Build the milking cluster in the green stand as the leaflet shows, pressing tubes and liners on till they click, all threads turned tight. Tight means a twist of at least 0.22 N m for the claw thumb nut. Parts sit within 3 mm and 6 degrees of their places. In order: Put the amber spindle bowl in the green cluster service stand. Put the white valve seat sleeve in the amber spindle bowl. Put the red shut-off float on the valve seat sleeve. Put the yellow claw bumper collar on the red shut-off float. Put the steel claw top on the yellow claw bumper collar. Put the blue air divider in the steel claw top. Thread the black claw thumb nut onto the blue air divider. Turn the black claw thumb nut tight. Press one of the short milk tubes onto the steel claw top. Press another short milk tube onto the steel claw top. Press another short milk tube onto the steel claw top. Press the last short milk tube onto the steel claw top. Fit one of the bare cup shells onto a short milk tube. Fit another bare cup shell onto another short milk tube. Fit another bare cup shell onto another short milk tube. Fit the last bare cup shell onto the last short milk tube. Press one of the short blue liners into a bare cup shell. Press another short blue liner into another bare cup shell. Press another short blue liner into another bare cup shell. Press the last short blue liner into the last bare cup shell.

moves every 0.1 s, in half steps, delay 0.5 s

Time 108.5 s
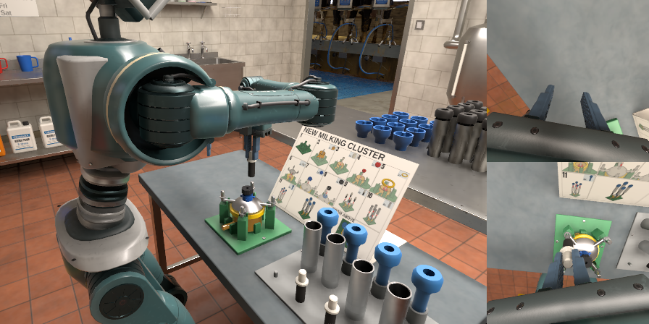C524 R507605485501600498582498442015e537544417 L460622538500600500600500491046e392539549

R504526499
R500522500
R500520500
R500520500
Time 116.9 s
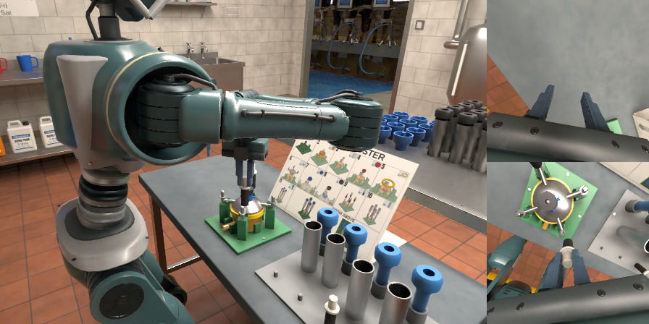C524 R499604447501600498596498473015e546544391 L460622538499600500600500491046e392539549

R479528533
R492522512
hold
R500500500
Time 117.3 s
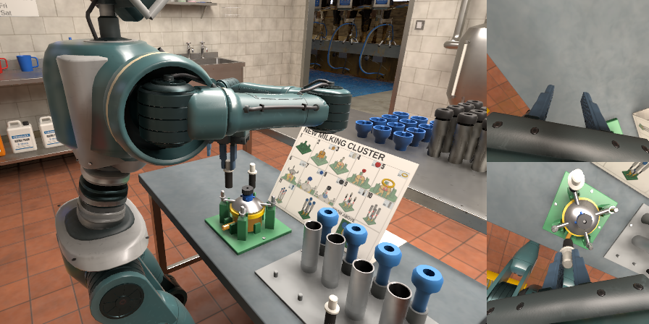C524 R487602466501600498596498473015e539544413 L460622538500600500600500491046e392539549

hold
R500502500
R501512499501500501500
R504522499
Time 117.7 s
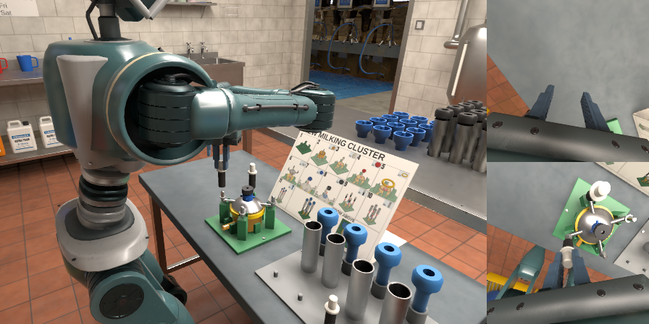C524 R484606470501600499596499473015e536546417 L460622538500600500600500491046e392539549

R504524499
R501522499
R500520500
R500520500
R500520500
R500520500
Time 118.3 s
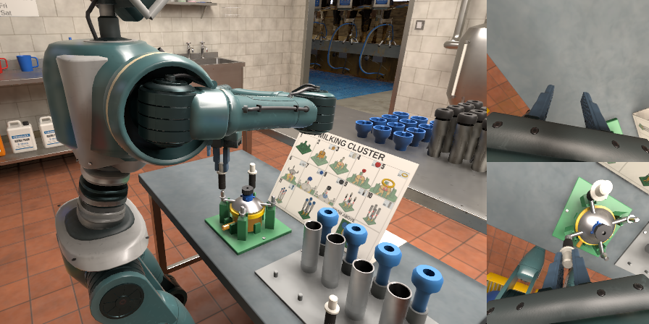C524 R485609470500600499596499473015e537548416 L460622538500600500600500491046e392539549

R500520500
R500520500
R501528499
R501534499
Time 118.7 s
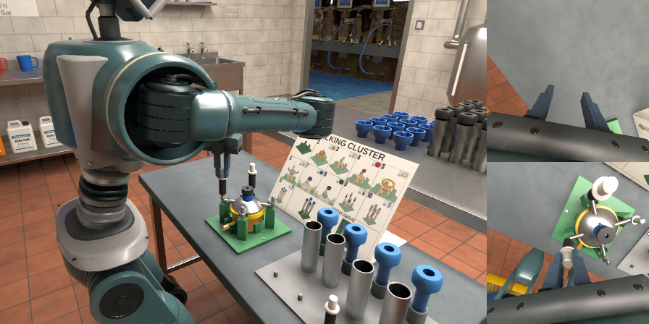C524 R485613470501600499596499473015e536550416 L460622538500600500600500491046e392539549

hold
hold
R504520499
R504508499
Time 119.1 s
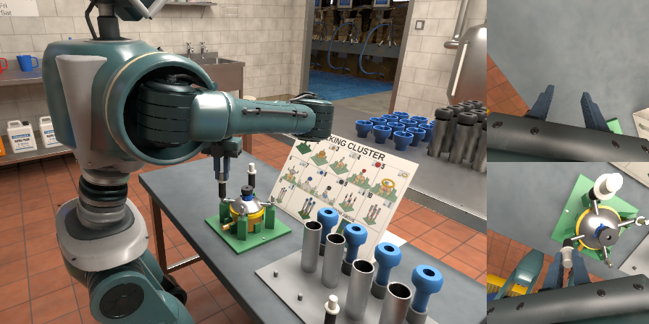C524 R485615470501600499596499473015e536551417 L460622538500600500600500491046e392538549

R501500499
R501496499
R500494500
hold
